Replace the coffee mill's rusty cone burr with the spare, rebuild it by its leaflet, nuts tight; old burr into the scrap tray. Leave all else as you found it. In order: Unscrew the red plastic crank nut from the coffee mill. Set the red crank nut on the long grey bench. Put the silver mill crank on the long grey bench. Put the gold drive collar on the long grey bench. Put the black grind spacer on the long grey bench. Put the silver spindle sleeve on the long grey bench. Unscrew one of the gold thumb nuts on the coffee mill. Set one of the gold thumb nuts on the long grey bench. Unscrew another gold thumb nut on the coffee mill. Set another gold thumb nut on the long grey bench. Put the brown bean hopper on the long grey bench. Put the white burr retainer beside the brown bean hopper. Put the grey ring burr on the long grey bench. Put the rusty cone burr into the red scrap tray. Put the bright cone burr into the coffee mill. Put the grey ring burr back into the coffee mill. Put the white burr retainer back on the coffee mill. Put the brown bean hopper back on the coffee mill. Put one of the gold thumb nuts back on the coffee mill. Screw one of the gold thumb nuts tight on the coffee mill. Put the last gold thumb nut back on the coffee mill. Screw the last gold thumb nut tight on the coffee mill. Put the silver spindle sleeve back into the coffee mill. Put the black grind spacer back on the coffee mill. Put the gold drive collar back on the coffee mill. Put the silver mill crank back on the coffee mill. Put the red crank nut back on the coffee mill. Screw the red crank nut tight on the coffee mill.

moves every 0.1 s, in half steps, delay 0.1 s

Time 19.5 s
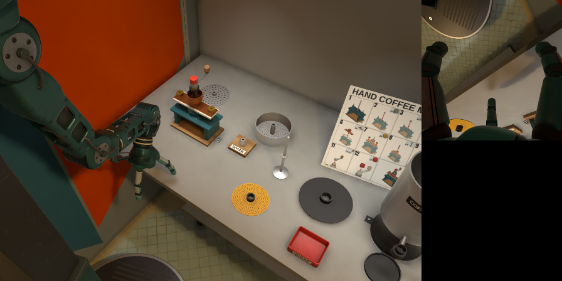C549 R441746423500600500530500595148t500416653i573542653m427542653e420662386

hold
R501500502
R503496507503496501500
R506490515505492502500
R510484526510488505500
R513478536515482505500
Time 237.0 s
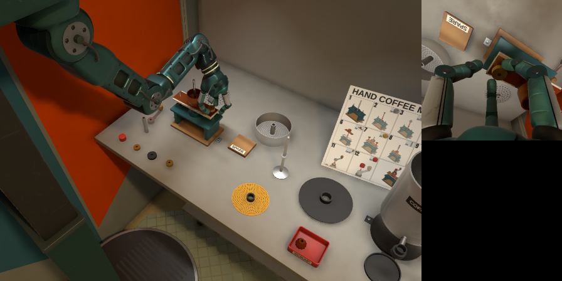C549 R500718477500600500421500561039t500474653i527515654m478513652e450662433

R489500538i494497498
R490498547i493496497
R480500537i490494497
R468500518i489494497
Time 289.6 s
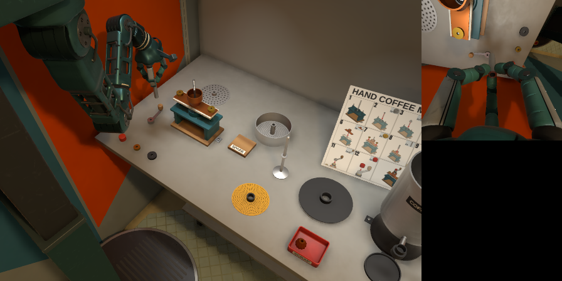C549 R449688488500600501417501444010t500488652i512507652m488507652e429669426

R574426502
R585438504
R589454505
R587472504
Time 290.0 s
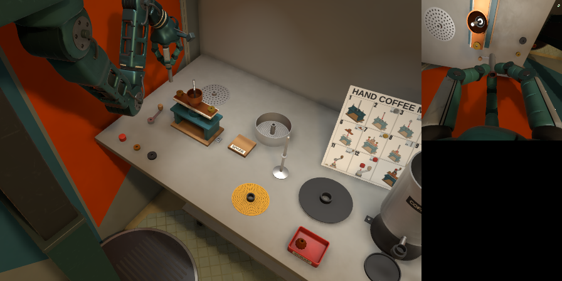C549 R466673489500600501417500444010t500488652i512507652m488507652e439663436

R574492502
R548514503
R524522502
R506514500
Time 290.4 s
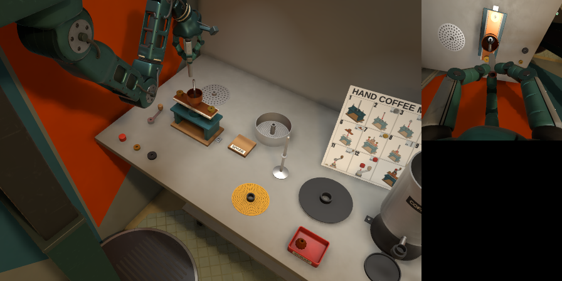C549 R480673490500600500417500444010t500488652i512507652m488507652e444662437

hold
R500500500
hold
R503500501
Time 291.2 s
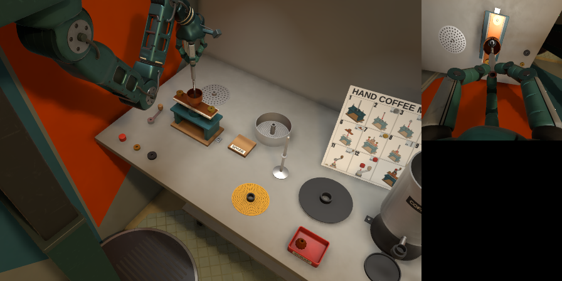C549 R481675490501600499417500444010t500488652i512507652m488507652e444662437

R500510500
R500510500
Rm509494495
hold
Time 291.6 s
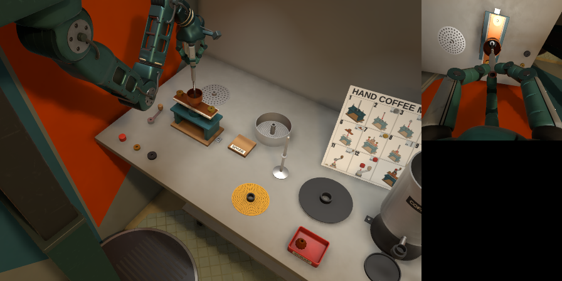C549 R481677490501600499417500444010t500488652i512507652m488507652e444662436

hold
R499518498
R499538498
R499544498
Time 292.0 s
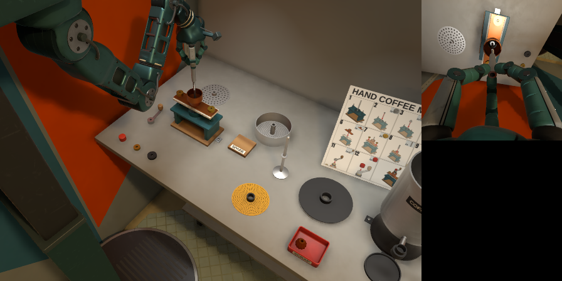C549 R481680490501600499417500444010t500488652i512507652m488507652e443664434

R500542500
R500532500
R500520500
R500510500
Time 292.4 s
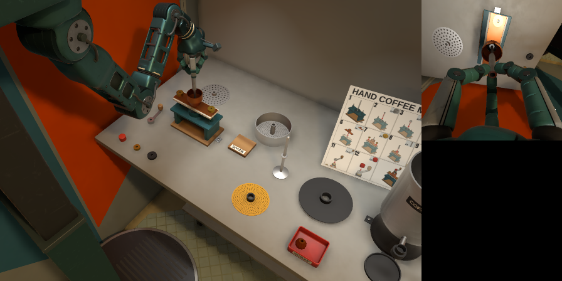C549 R481688490501600499417500444010t500488652i512507652m488507652e441666430

hold
hold
hold
R500520500
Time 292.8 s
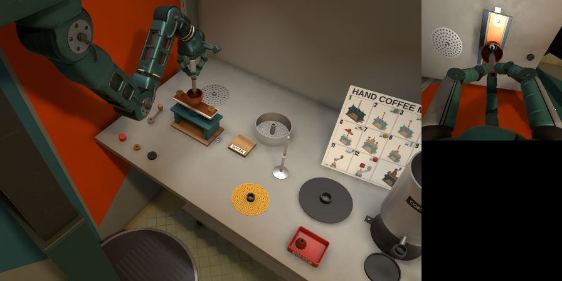C549 R481689490501600499417500444010t500488652i512507652m488507652e441666430

R500542500m509494495
R500552500m509494495
R500550500m509494495
R500548500m509493495
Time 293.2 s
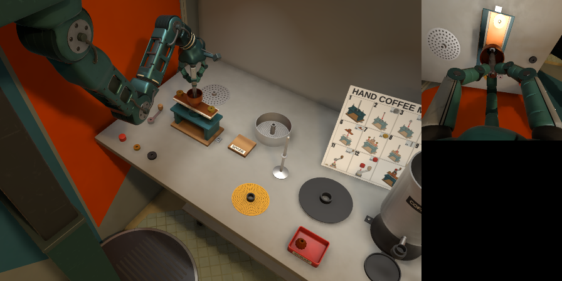C549 R481699490501600499417500444010t500488652i512507652m488507652e439668426

R500546500m509493495
R500532500m509493495
R500516500m509493495
Rm509493495
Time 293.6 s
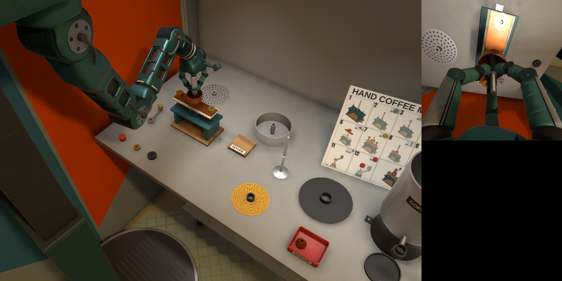C549 R481707490501600499417500444010t500488652i512507652m488507652e438669424

R500500500m509493495
Rm509493495
Rm509493495
Rt500506497i492495495m506495496
Rt500502499i497498499m502498499
Rt500499500i501500500m499500500
R500500500t500499500
Rt500498500i501501500m498501500
Rt500498500i502501500m498501500
Rt500494500i505503500m495503500
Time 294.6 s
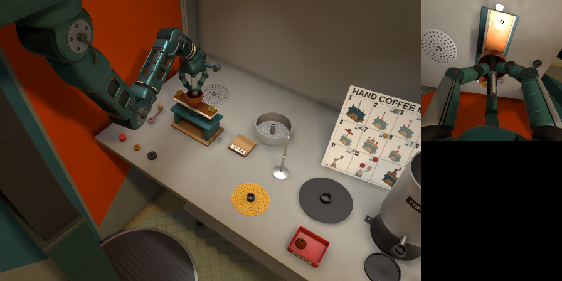C549 R481707490501600500417500444015t500486652i515508653m486508652e438669424

Rt500488500i509505500m491505500
Rt500484500i513507500m487508500
Rt500487500
hold
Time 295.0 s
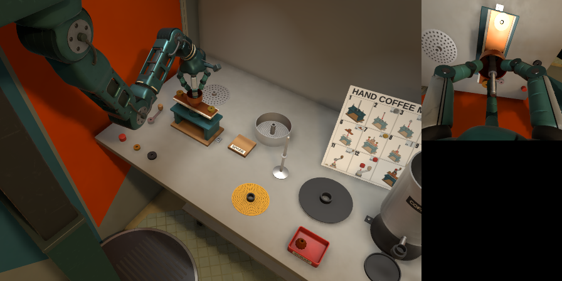C549 R481707490501600499417500444044t500469652i526515653m474515652e438669424

hold
R500494500
R500464500500504500500
R500430500500508500500
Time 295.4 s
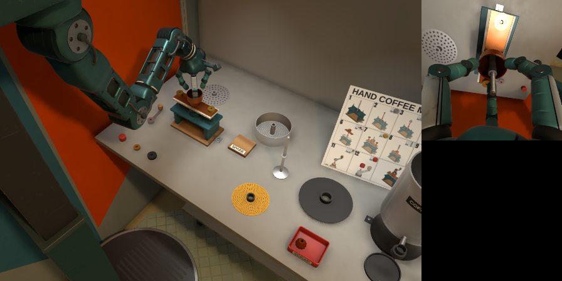C549 R481703490501600500416500445049t500467652i528516653m472516652e439668425

R497410497500510500500
R488408492500512500500
R463436471500512500500
R439472450499512503500
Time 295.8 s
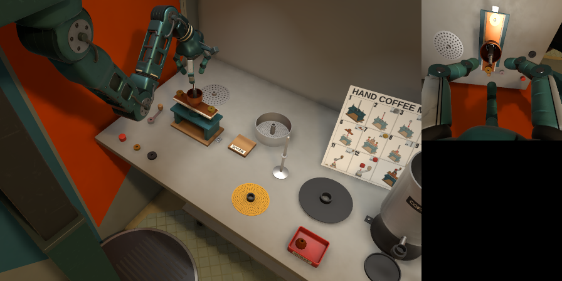C549 R477686488501600501412501452049t500467652i528516653m472516652e439666429

R428508439499512503500
R426532438498512501500
R432554444498512501500
R441568452500512500500
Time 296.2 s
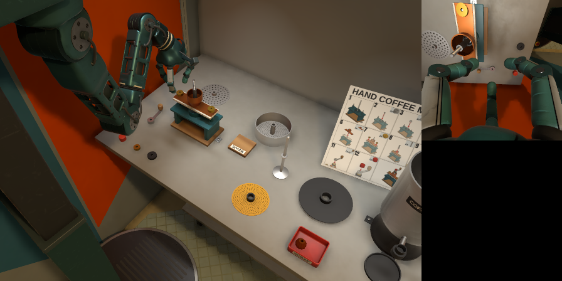C549 R462691475501600500408501461049t500467652i528516653m472516652e430672416

R450578459500512500500
R456584463499510503500
R459588464499510503500
R457586465500510500500
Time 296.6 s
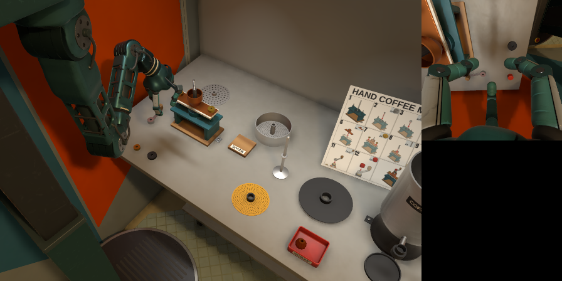C549 R452709466500600500405500468049t500467652i529516653m472516652e425675399

R457586465502510499500
R457586465500512500500
R462588467500512500500
R469588473501510502500
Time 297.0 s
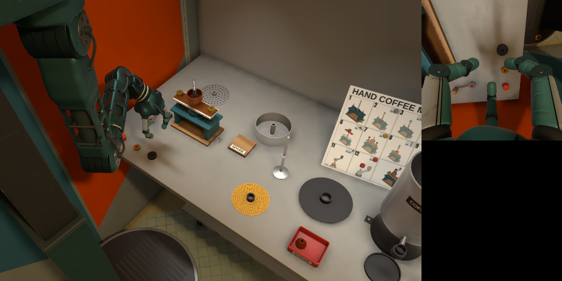C549 R443729458501600500403501476049t500467652i529516653m472516652e424674388

R476586481501506502500
R485582489
R491570493
R497554497
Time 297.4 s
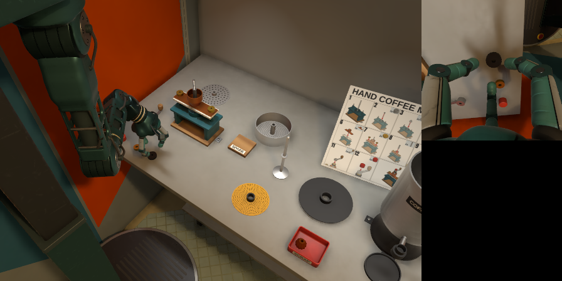C549 R439746455501600500402501479049t500467652i529516653m472516652e425674387

R500530500
hold
hold
hold
R497514499
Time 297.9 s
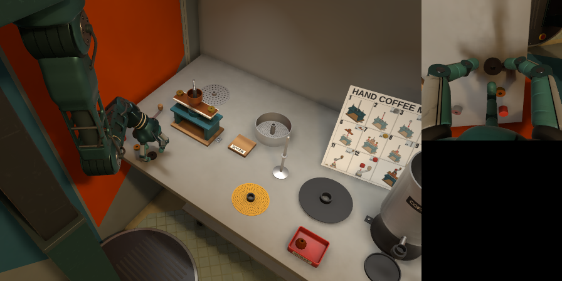C549 R439750455500600500402501479049t500467652i529516653m472516652e425674388

R497526499
R498520501
hold
hold
